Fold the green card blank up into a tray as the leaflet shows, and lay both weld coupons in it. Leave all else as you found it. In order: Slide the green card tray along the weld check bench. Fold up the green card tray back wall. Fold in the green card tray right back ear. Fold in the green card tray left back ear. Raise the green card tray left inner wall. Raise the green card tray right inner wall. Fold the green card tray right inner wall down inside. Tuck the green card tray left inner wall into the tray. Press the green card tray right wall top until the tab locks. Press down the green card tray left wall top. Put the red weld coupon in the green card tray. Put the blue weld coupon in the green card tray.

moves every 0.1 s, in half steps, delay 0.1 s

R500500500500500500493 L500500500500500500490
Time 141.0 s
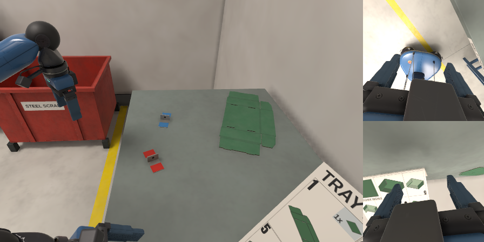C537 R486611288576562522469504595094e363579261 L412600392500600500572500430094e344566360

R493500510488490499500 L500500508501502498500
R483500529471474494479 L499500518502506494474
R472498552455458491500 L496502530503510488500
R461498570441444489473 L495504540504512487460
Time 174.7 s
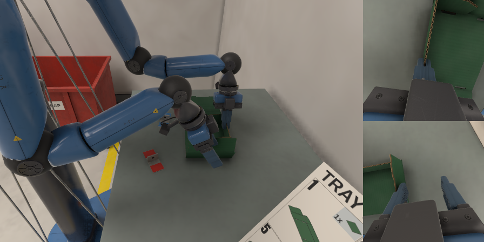C537 R527610359550587500501500400070e428580327 L545625406504597474400504499002e464573434

R501526572
R500546547
R500554524
R502552508
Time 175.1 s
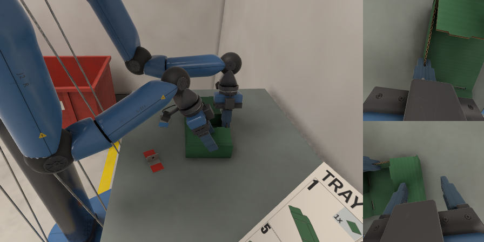C537 R527615375550587500501499400070e434580329 L545625406504597474400504499002e464573434

R500548491
R500544480 L502506499500498500500
R500534476
R501524478
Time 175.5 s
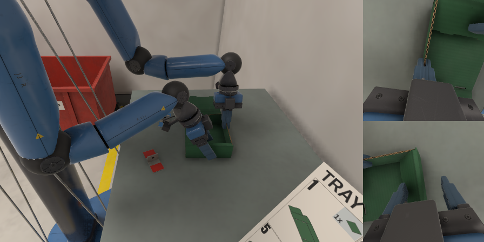C537 R527624375550586501502501400071e433580328 L545625406504597474400504499002e464573434

R500526491
R500530504498500501460
R502524508496500500460
R503510505496500500460
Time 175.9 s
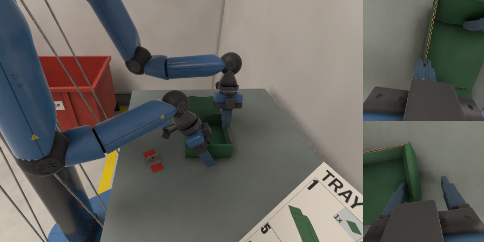C537 R527630374550587501502500400071e432580328 L545625406504597474400504499002e464573434

R502504508496500500500
R501502511496500500460
R501500511496500500460
R499498507496500500471
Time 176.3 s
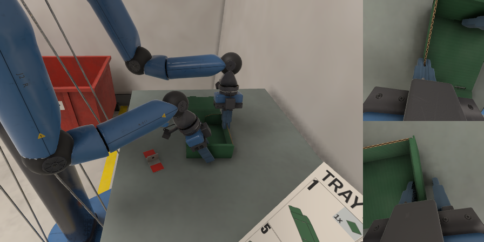C537 R527632376550586498502497400030e434580329 L545625406504597474400504498002e464573433

R501498502496500500500
R503496497494500501500 L499506498
R502496495
R502496495
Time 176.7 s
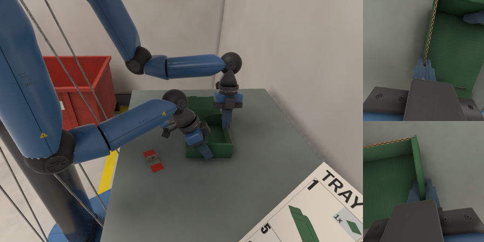C537 R527631376550586497502495400013e434580329 L545625406504596473400504499002e464573434

hold
R500498496496500500508
hold
R500502496 L498508501504500498522
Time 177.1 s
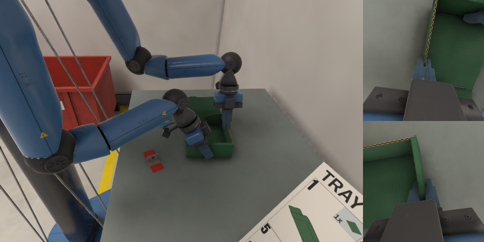C537 R527631376551586497502495400013e434580329 L545625406504596473400504498002e464573434

R501508497 L498506501
R499514498 L498502501
R499516498 L498498501500500500500
R499520498 L501492502500500500531
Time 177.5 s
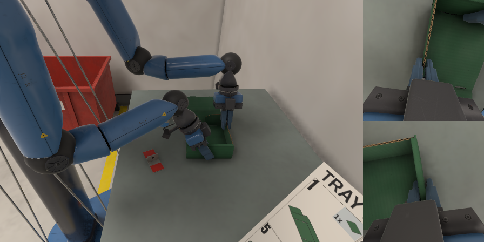C537 R527632376551586496502494400015e434580329 L545625406504597474400504498016e464573433

L502480504499496503500
R499514498 L503464507497492503532
R499508498499502503500 L502454514498488505500
R500504500 L500452524496482506500
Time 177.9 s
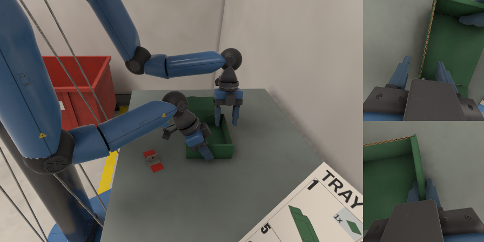C537 R527632376551586497502495400014e434580329 L545621406504596474400503495061e464573434

L492454544495468503500
L482460566493452499500
L471466590490436498500
L465474609489424496500
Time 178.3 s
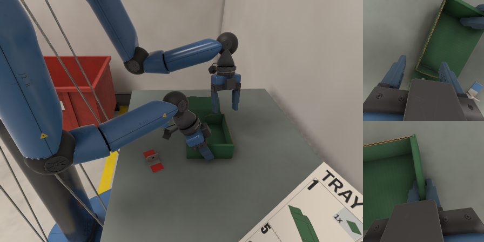C537 R528632376551586497502496400014e434580329 L543610416509595471404500471070e460575437

R498504501498500501500 L463486616490422493500
L464500618492424493500
L465520624493422490500
L466534626495422489500
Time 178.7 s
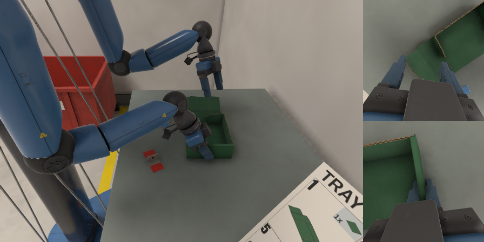C537 R527632376551586497502496400014e434580329 L535607441530592475436500423070e443579442

L469542605498430490500
L475546575498442492500
L481546540499458494500
L488544512501470493500
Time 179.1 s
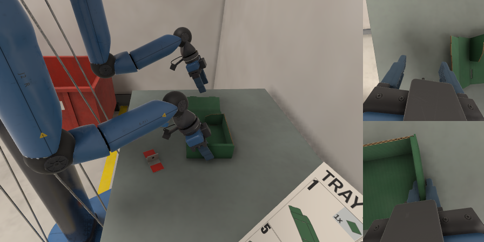C537 R527632376551586497502496400014e434580329 L528615464546589492484499401070e429580439

L492544502502480495500
L494542501501488497500
L497528499501494497500
hold
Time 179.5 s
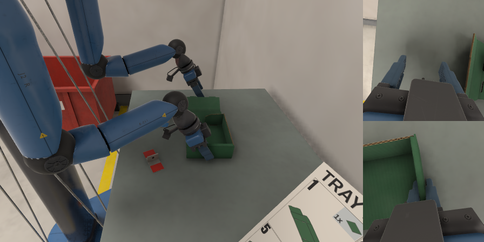C537 R527632376551586497502496400014e434580329 L526624465549587500501499400070e423580437

hold
hold
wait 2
L498498501
hold
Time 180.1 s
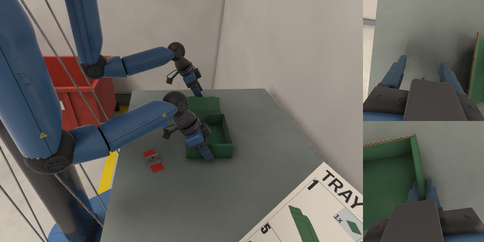C537 R527632376551586497502496400014e434580329 L526626465550586501501500400070e422580437

hold
hold
L501486478
L503470450501498502500
R499504498 L504448428
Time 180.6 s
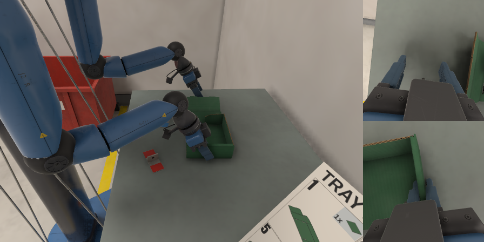C537 R527632376551586497502496400014e434580329 L526624463550586501501500400070e421580437

L503432415
L502440404
L505460396
L505480396
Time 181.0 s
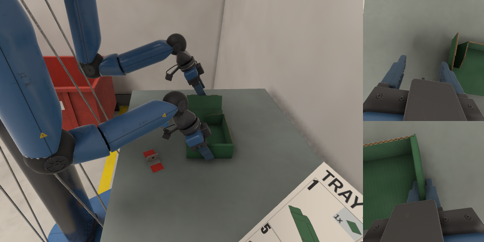C537 R527632376551586497502496400014e434580329 L526612445550587502503501400070e420580439

L503500402
L502526424
L502544453
L501552478
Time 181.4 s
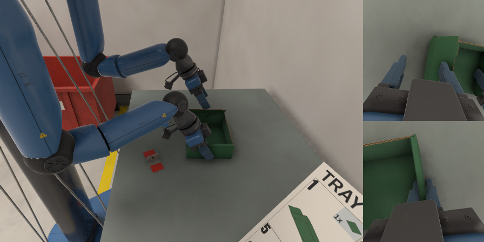C537 R527632376551586497502496400014e434580329 L527612425550587502503501400069e422580441

L499554494
L497548508498502501500
L498540519
L498532523
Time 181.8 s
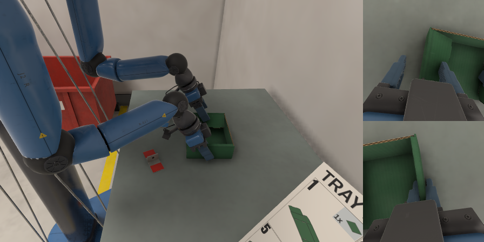C537 R527632376551586497502496400014e434580329 L527622422550587501502500400070e421580441

L499524521
L500526509
L500530496503500501460
L499524494504500500460
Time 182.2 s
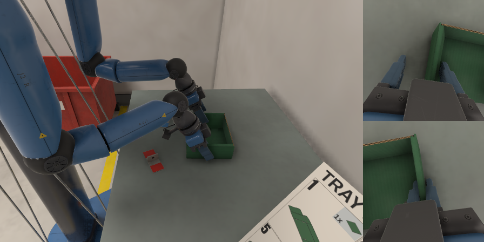C537 R527632376551586497502496400014e434580329 L527628425550587500502499400071e419580441

L502510495504500500460
L501502493505500502460
R498504496496500502510 L500502496507500501460
R498504492496500502506 L500502500509500500460
